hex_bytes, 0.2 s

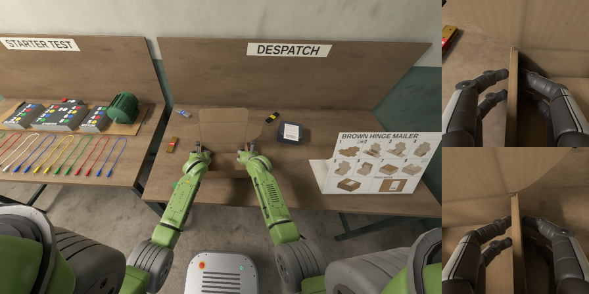R 127 715 501, -7 68 73, 100 9 1, 11, tips 18 -9 146, 18 18 145, -18 21 145, -18 -12 143. L -100 716 495, -2 68 73, 100 -2 5, 10, tips 19 9 145, 18 -17 145, -18 -18 144, -18 15 142. Base. Camera 1555, 0 79 61, 100 0 0

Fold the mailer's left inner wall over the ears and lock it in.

8677F67677CE7B278EBC880070A80380088180C80088180D8007558268657EE75E8027C5829BFF7F28EB80480077B80E80078A81A80089E827800800800
